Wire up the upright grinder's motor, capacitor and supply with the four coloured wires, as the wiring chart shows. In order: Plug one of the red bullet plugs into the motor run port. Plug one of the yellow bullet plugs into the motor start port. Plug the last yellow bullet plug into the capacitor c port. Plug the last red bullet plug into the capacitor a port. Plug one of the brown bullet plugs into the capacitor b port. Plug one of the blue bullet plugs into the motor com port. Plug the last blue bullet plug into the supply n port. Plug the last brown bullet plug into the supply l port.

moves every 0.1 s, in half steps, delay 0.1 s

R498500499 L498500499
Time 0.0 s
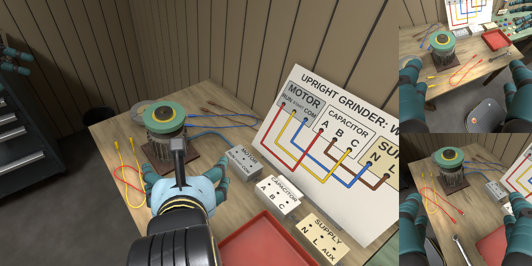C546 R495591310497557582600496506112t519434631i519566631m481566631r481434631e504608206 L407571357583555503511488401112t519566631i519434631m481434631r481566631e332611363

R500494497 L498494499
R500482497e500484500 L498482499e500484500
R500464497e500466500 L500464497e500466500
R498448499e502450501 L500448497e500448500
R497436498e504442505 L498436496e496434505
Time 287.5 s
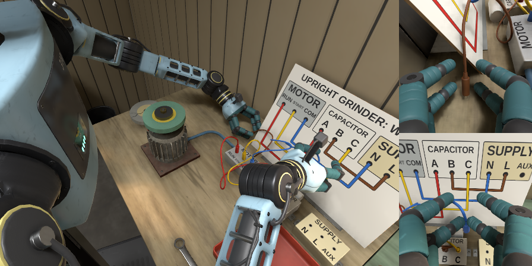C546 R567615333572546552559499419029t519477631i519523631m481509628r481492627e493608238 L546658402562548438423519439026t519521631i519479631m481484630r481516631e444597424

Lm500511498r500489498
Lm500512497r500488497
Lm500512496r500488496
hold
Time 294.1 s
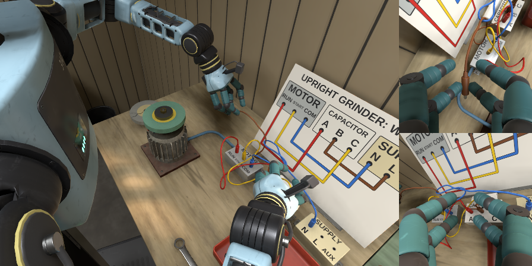C546 R545620333539551577554554436022t519481631i519519631m481519631r481481631e489600223 L524622393546586477453501412026t519521631i519479631m481488631r481511631e433563442

R446446626521480567500e569522599 L468474489507488515500
R447452629519480566500e561522613 L477482491505492511500
R446462634513482564500e553522625
R446470634511482560500 L491496496
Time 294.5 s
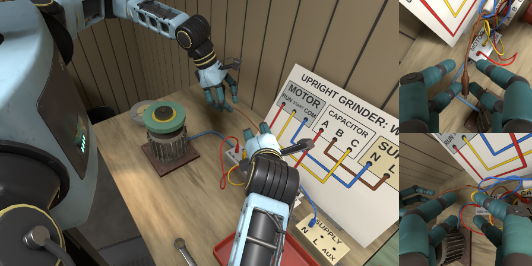C546 R536613355511551585534578448022t519481631i519519631m481519631r481481631e499604240 L520619391541589482458501409026t519521631i519479631m481488631r481511631e433562443

R451480620507486549500
R458490603505490538500
R468500578501494523500
R478506555
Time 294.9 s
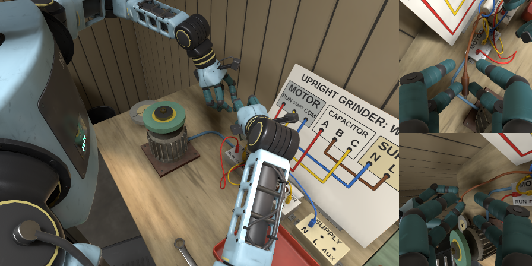C546 R528611374492549587517586452022t519481631i519519631m481519631r481481631e503606258 L519619391541589482458501409026t519521631i519479631m481488631r481511631e433562443

R488506531
L500498497
hold
hold
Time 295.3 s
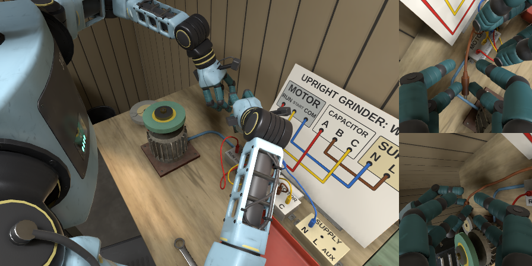C546 R527612378491549586516586452022t519481631i519519631m481519631r481481631e503606262 L520619391541589482458501409026t519521631i519479631m481488631r481511631e433562443

hold
hold
Lt500516500i500488500
Lt500530501i500482502
Lt500531499i500482501
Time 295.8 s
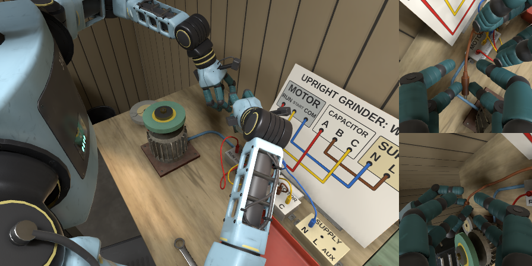C546 R527612378491549587516586452022t519481631i519519631m481519631r481481631e503606262 L520619391541589482458501409040t519530632i519474632m481488631r481511631e433562443

Lt500520499i500482500
Li500482499
Li500485498
Li500489499
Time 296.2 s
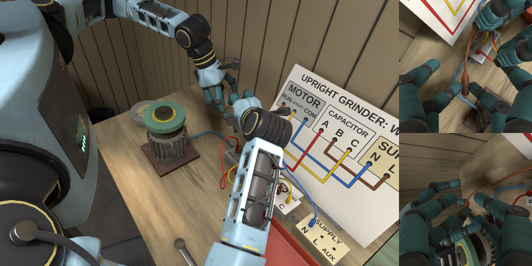C546 R527612378491549587516586452022t519481631i519519631m481519631r481481631e503606262 L520619391541589482458501409087t519555631i519452632m481488631r481511631e433562443

hold
hold
hold
Rt500481501i500513501m500504500r500496500
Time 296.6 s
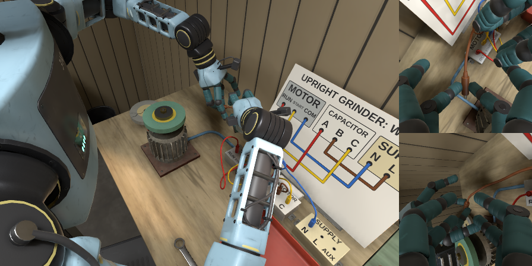C546 R527612378491549587516586452022t519481631i519519631m481519631r481481631e503606262 L520619391541589482458501409095t519556631i519444631m481488631r481511631e433562443

hold
Rt500485500i500513501m500503500r500497500
Rt500494499i500512499
hold
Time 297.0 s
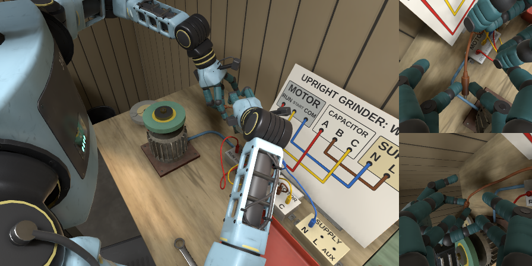C546 R527612378491549587516586452055t519462631i519533632m481522631r481478631e503606262 L520619391541589482458501409096t519556631i519444631m481488631r481511631e433562443

hold
hold
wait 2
R498510506501502513500
R499520514502502524500
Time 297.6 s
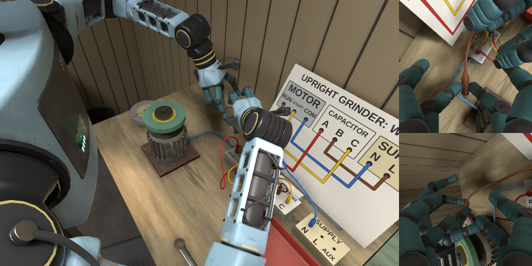C546 R527612378491549587516586452061t519461631i519539631m481522631r481477631e503606262 L520619391541589482458501409096t519556631i519444631m481488631r481511631e433562443

R499528526503502527500
R498526530502502518500
R495524534
R493522534
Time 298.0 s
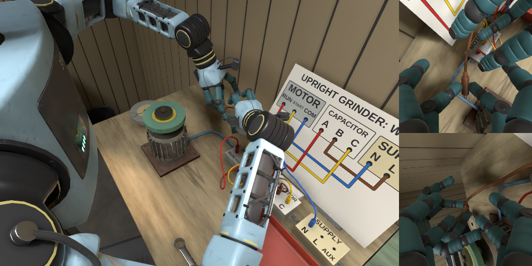C546 R527616382486547587504588453061t519461631i519539631m481522631r481477631e502607268 L520619391541589482458501409096t519556631i519444631m481488631r481511631e433562443

R491520533
R493518530
R492514524502500501500
R496512519
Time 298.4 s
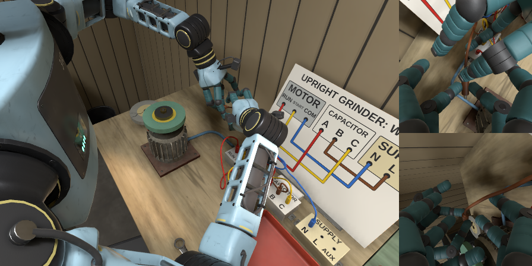C546 R526620388486547587503588453061t519461631i519539631m481522631r481477631e501607273 L520619391541589482458501409096t519556631i519444631m481488631r481511631e433562443

hold
hold
hold
hold
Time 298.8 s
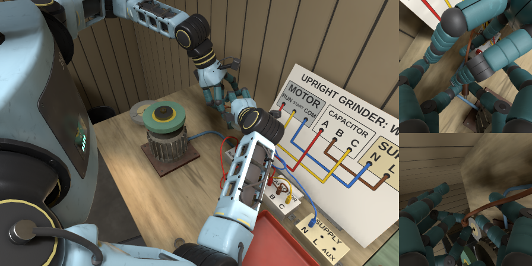C546 R526621390485546587503589454061t519461631i519539631m481522631r481477631e501607274 L520619391541589482458501409096t519556631i519444631m481488631r481511631e433562443

Rt500507500i500493500m500489499r500510500
Rm500484495r500516495
Rt500506500m500484494r500516494
Ri500497500m500484493r500516493
Rm500485492r500515492
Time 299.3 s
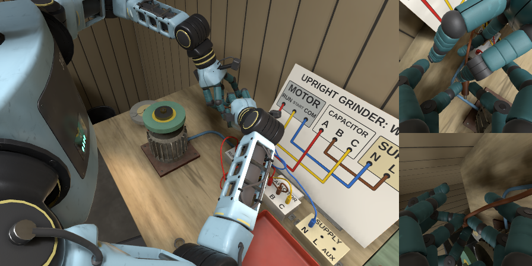C546 R526621390485546587503588454048t519468631i519532631m481509628r481490628e501607274 L520619391541589482458501409096t519556631i519444631m481488631r481512631e433562443

Rm500485492r500515492
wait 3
Lt500489500i500511500m500501500r500499500
hold
Lt500489500i500511500
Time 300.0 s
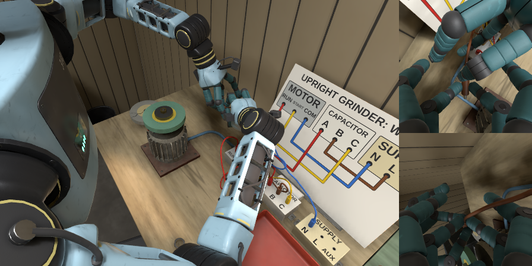C546 R526621390485546587503588453047t519469631i519532631m481508627r481491628e501607274 L520619391541589482458501409085t519550632i519449632m481488632r481512632e433562443

Lt500489499i500511499
Lt500489500i500511500
Lt500488500i500511500
Lt500488500i500498500
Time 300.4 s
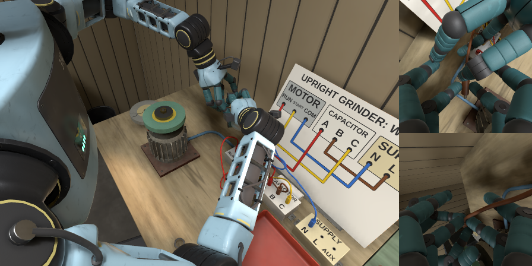C546 R526621390485546587503589454047t519469631i519532631m481508627r481491628e501608274 L520619391541589482458501409060t519536631i519460631m481487632r481513632e433562443

Lt500499500i500504500m500507498r500493498
L498496496t500495499i500515499m500489499r500510499
L495490496t500496500i500519500m500483499r500516499
L491482499i500519499m500483499r500518498
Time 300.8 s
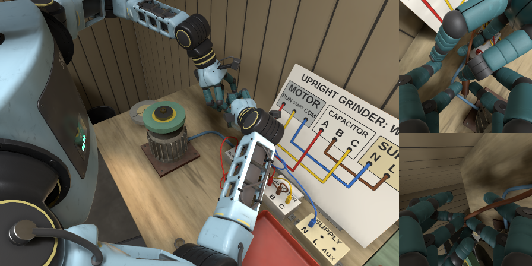C546 R526621390485546587503589454047t519469631i519532631m481508627r481491628e501608274 L519619391541589482459501409047t519529631i519466631m481484631r481516632e433562443

L489474502i500513498m500493499r500508499
R500494490 L486466502i500503499m500499500r500501500
R504488474 L486462502i500497500m500502500
R511480451500502490500 L486462505i500494501
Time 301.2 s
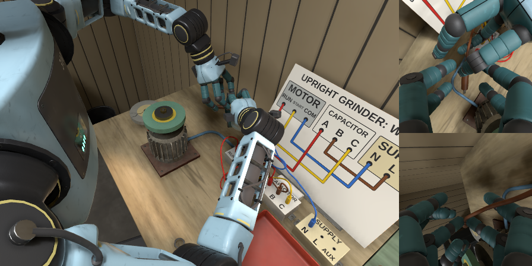C546 R526621390485546587503588453047t519469631i519532631m481508627r481491628e501608273 L518614392541589482458501409029t519525631i519480630m481473631r481527631e431560443

R518472427498506476500e510498431 L485464507r500499500
R527468408494510457500 L485466514r500499500
R534468399491514444500 L486474522
R540470396487514436500 L486482529
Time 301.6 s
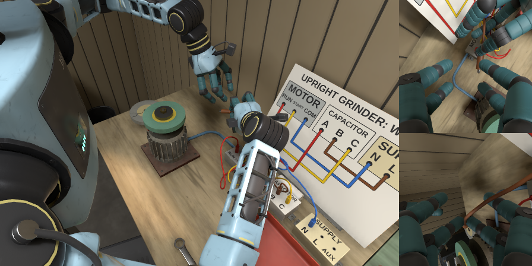C546 R530617378497550587515586451047t519469631i519532631m481508627r481491628e502607259 L516608394541589482458501409034t519525631i519475631m481474631r481526631e427558444

R544474398483514431500 L489488536
R548480402479514430500 L490492537
R550484403474514430500 L489494539
R554488404470516432500e498476434 L489496539
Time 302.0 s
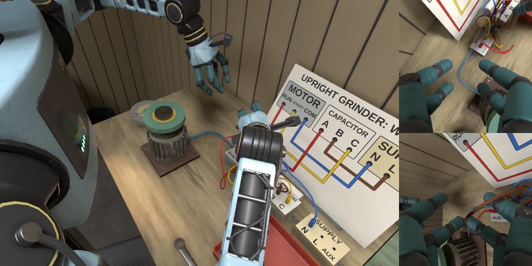C546 R538613361524554581541570441047t519469631i519532631m481508627r481491628e501605245 L514606400541589482458501409034t519525631i519475631m481474631r481526631e422557444

R556492405465516433500 L488498538
R562496404462516436500 L487498535
R564502403460516439500 L489498529
R566508405459514444500 L491498523
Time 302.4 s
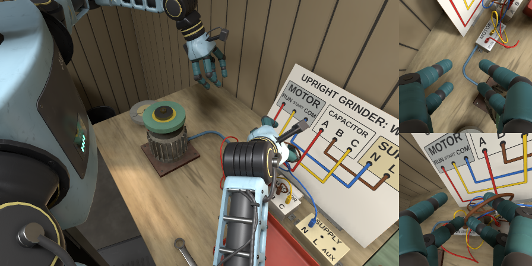C546 R548612345552554566556537426047t519469631i519532631m481508627r481491627e500601235 L512606407541589482458501409034t519525631i519475631m481474631r481526631e417556444

R568514406460514449500e494474454 L493498517
R569520407466512461500e494470454 L493498510
R573526409475510472500e493468451
R575536413486506485500 L497498500
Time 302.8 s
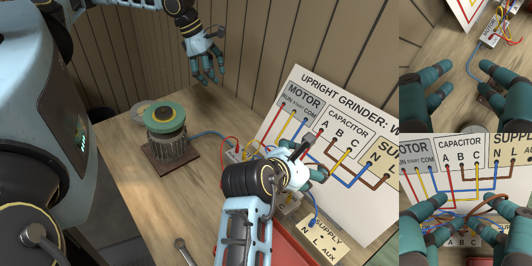C546 R560614329570549551556505418046t519469631i519531631m481508627r481491627e499596227 L511606410541589482458501409034t519525631i519475631m481474631r481526631e416556444

R576546419
R567556430
R557558445
R541552463
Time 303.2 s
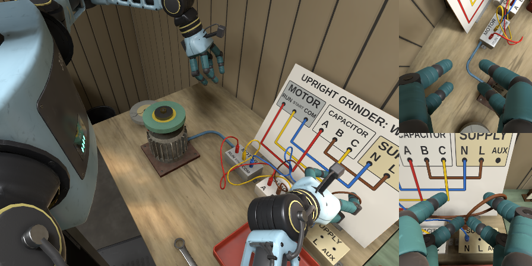C546 R573622316573548548555499417046t519469631i519531631m481508627r481491627e497593222 L511606410541589482458501409034t519525631i519475631m481474631r481526631e415556444

R529544477
R515530489
R507516493
hold
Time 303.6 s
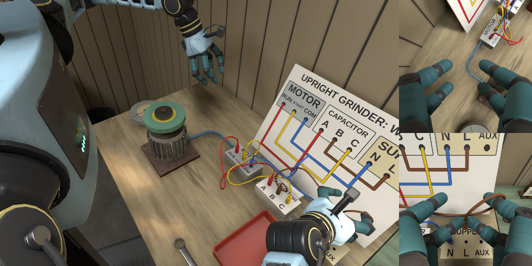C546 R578630312573548548555499416046t519469631i519531631m481508627r481491627e496594222 L511606410541589482458501409034t519525631i519475631m481474631r481526631e415556444

hold
hold
hold
hold
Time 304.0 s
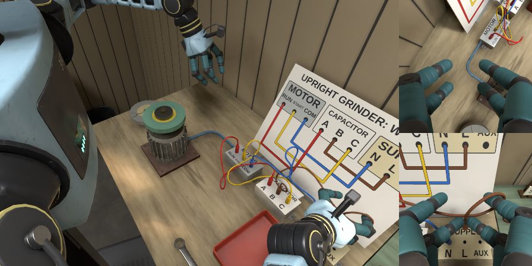C546 R578630312574548548555499416046t519469631i519531631m481508627r481491627e496594222 L511606410541589482458501409034t519525631i519475631m481474631r481526631e415556444

hold
R491508496
R486518492
R481528489e490502493
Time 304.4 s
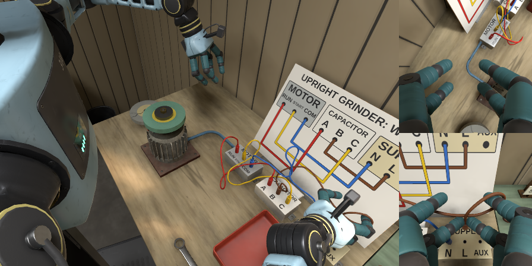C546 R578631312574548547555499416046t519469631i519531631m481508627r481491627e495594222 L511606410541589482458501409034t519525631i519475631m481474631r481526631e415556444

R481530489499500502500e489502495
R484530491e491504499
R487530493
R492530497 L498500499
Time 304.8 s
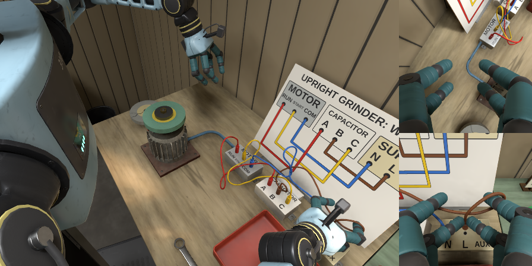C546 R575636310573549547555499416046t519469631i519531631m481508627r481491627e493595221 L511606410541589482458501409034t519525631i519475631m481474631r481526631e415556444

R497530498
R498526499
R498522499
R498514499
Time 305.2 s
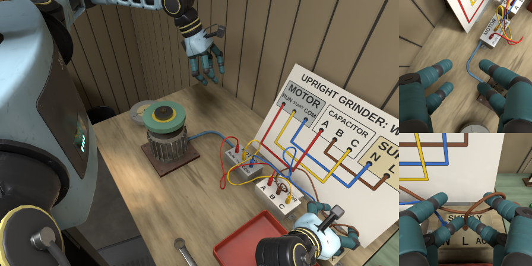C546 R575641310573549547555499416046t519469631i519531631m481508627r481491627e492597222 L511606410541589482458501409034t519525631i519475631m481474631r481526631e416556444

hold
hold
hold
R498504499
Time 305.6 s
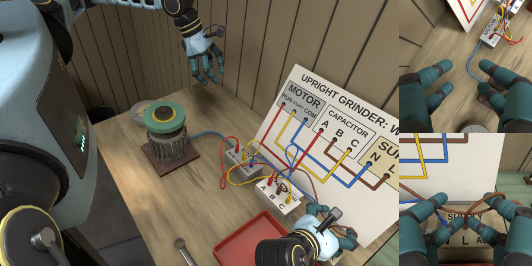C546 R575642310573549547555499416046t519469631i519531631m481508627r481491627e492598223 L511606410541589482458501409034t519525631i519475631m481474631r481526631e416556444

R498508499
R498508499
hold
hold
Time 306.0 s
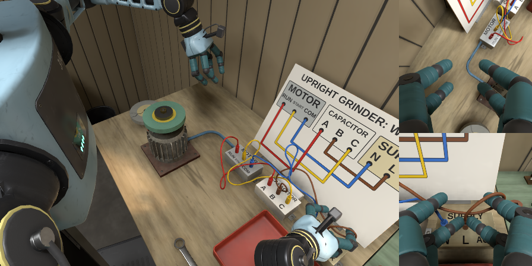C546 R575643310573549547555499416046t519469631i519531631m481508627r481491627e492598223 L511606410541589482458501409034t519525631i519475631m481474631r481526631e416556444

R500508500
R500514500
R500518500
R501520498
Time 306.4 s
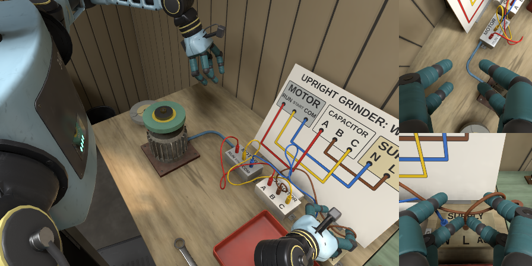C546 R575643310573549547555498416046t519469631i519531631m481508627r481491627e492599224 L511606410541589482458501409034t519525631i519475631m481474631r481526631e416556444

hold
hold
hold
hold
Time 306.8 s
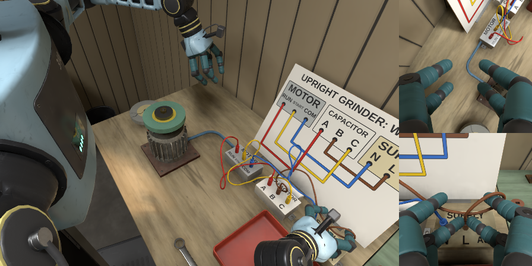C546 R575645310573549547555498416046t519469631i519531631m481508627r481491627e492599224 L511606410541589482458501409034t519525631i519475631m481474631r481526631e416556444

hold
R498504499t500510500i500490500m500508504r500492504
R498498499t500512500i500488500
Rt500503500i500498500m500505503r500495503
R498494499t500504499i500492498m500490498r500510498
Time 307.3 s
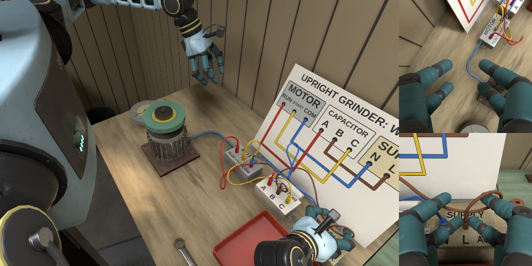C546 R575645310573549547555499416029t519478631i519523631m481514630r481486630e492599224 L511606410541589482458501409034t519525631i519475631m481474631r481526631e416556444

R490494493t500505498i500491497m500486496r500514496
R478494486i500489497m500487496r500514496
R466496478t500506499i500491498m500487496r500513496
R457496471t500502500i500497500m500491497r500509497
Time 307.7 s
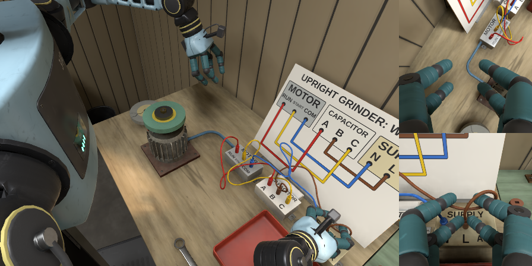C546 R573644309573549547555499416016t519482629i519515628m481506629r481494629e490599222 L511606410541589482458501409034t519525631i519475631m481474631r481526631e415556444

R453494469t500501500m500494498
R453494469t500497502i500507503m500512502r500487502
R460494474m500513502r500487502e464494474
R468496479e468500482
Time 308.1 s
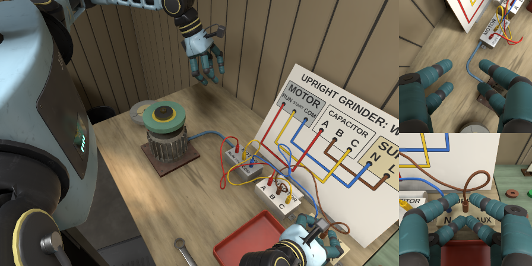C546 R566643304573549547555499416017t519483630i519515630m481510630r481490630e484596216 L511606410541589482458501409034t519525631i519475631m481474631r481526631e416556444

R479496488
Rr500497500
hold
R498500499
